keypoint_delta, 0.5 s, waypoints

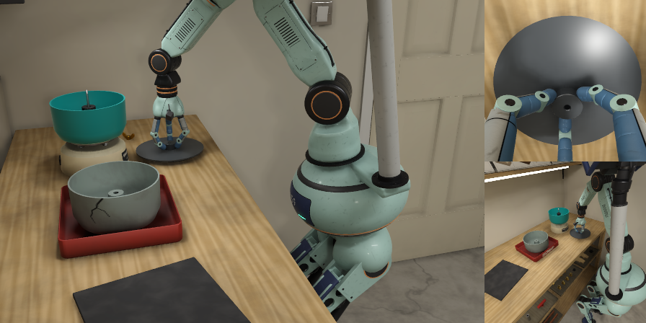R -218 554 1474, 1 100 0, -94 0 34, 33, tips 0 -21 146, 23 12 146, -23 13 146. Base. Camera 585, 0 38 92, 100 0 0

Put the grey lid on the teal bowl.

R500400499482500505511499494t500522489i471485483m530483482 B500500500
